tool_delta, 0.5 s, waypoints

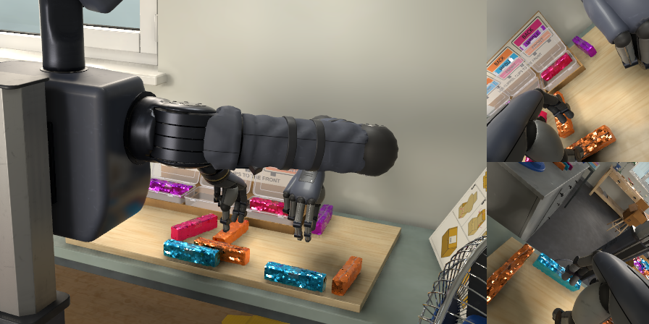R 161 586 1343, -1 100 0, -40 0 -92, 44, tips 15 17 124, 24 76 125, 6 76 125, -10 40 66, -21 40 59. L -4 591 1390, 0 100 0, -41 0 -91, 44, tips 15 -17 124, 24 -76 125, 6 -76 125, -10 -40 66, -21 -39 60. Base. Camera 701, 1 31 95, 100 -4 0

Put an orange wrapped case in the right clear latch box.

R502500501500501500499t500500500i500500500m500500500r500500500l500500500 L512508521500500498499t500500500i500501500m500500500l500500498 B499500500
